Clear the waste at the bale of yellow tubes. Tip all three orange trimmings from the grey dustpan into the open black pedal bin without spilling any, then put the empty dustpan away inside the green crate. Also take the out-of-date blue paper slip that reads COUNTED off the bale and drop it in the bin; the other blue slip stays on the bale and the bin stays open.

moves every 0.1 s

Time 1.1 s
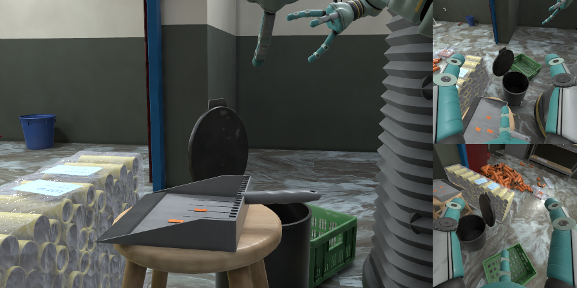C511 R565484575411542480491527596142t500418647i571541647m429541647e673418599 L518483439488537592585457529142t500582647i571459647m429459647e578494354

R501499500 L501499499
Le499494495
Le499485487
R501498499 Le499476480
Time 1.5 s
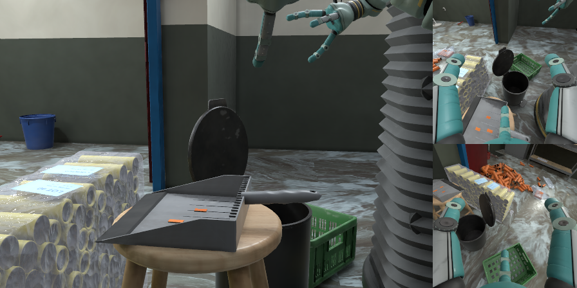C511 R565484575411542480491527596142t500418647i571541647m429541647e674418599 L518484439488537592585457529142t500582647i571459647m429459647e578492352

L501498500e499471478
Le499470479
Le498470482
R501499500 Le497470484
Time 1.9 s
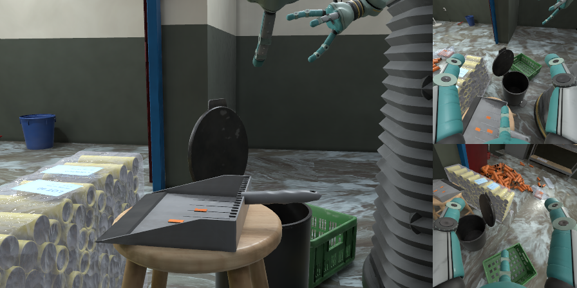C511 R565484575411542480491527596142t500418647i571541647m429541647e673418599 L518483440488537592585456529142t500582647i571459647m429459647e578482344

Le497471486
Le497472488
Le497474490
Le496472491
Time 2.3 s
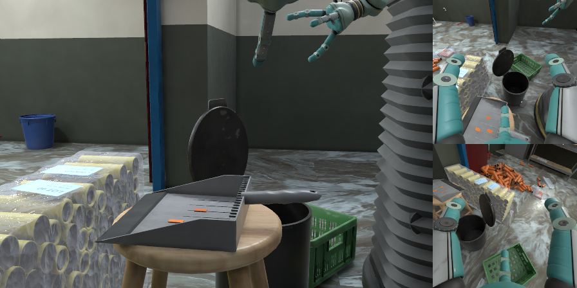C511 R565484575411542480491527596142t500418647i571541647m429541647e673418599 L518483440488537592585456529142t500582647i571459647m429459647e577472339

Le496474493
Le496475494
Le496477496
L500499499e495476497
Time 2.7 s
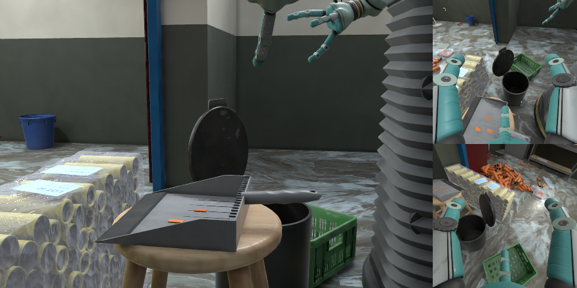C511 R565484575411542480491527596142t500418647i571541647m429541647e673418599 L518484439488537592585456529142t500582647i571459647m429459647e576462337

Le495477498
Le495479499
Le496480499
L501500499501499500500t500492500i493504500m507504500
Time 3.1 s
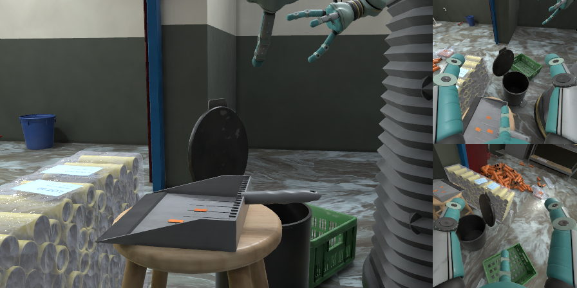C511 R565484575411542480491527596142t500418647i571541647m429541647e674418599 L518484439488537592585456529142t500582647i571459647m429459647e575455336

L502503498501497498500t500488500i489506500m511506500e501492498
L502508497503493496500t500489500i490506500m510506500
L502514495505488493500t500491500i491505500m509505500
L503521493507483491500t500494500i490506500m510506500
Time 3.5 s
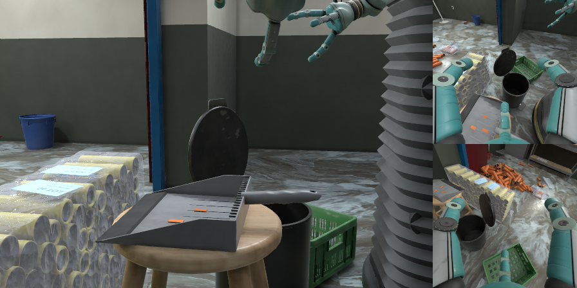C511 R565484575411542480491527596142t500418647i571541647m429541647e673418599 L518487438481534592579450535119t500568647i558466647m442466647e576454335

L503525492508479489500t500495500i490506500m510506500
L504528492509477488500t500495500i491505500m509505500
L504529492509476487500t500493500i490506500m510506500
L504530492509476487500t500492500i490506500m510506500
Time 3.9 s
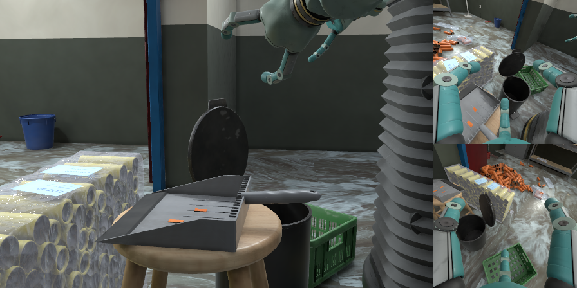C511 R565484575411542480491527596142t500418647i571541647m429541647e673418599 L518497436461529587559435548096t500560647i546473647m454473647e582459331

L503529492509475487500t500492500i490506500m510506500
L503529492509475487500t500492500i490506500m510506500
L503529492510475487500t500492500i496502500m504502500
L503529492510476487500t500491500i495503500m505503500
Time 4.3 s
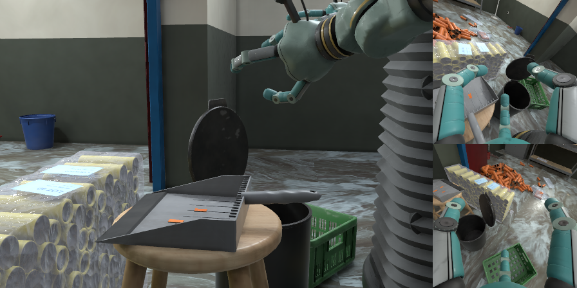C511 R565484575411542480491527596142t500418647i571541647m429541647e673418599 L519508432441528575531422554075t500550647i537479647m463479647e586466331

L503529492510476487500t500490500
L503529493509476487500t500498499i494503499m506503499
L503529493509475487500t500488498i483510495m517510495
L503529493509475487500t500497499i498501499m502501499
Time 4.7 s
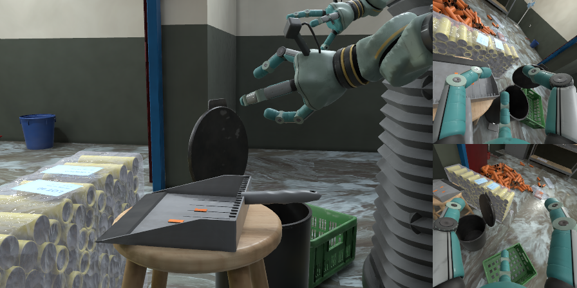C511 R565484575411542480491527596142t500418647i571541647m429541647e673418599 L519519429425531559502413549052t500541646i527484645m473484645e588475333

L502528492509475487500t500487498i490506497m510506497
L502528493509476487500t500501501i509495502m491495502
L502528493509476487500
L502529493509475487500
